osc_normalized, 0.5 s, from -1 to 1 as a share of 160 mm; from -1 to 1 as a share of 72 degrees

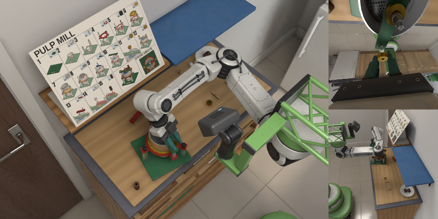R 633 218 235, -53 -13 -84, 24 -97 0, 27. Base. Camera 259 621 1359, 39 -36 -85, -67 -74 0

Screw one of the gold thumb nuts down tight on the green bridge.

[-0.001, 0.001, -0.076, 0.000, -0.004, 0.000, 0.98, 0.000, 0.000, 0.000]
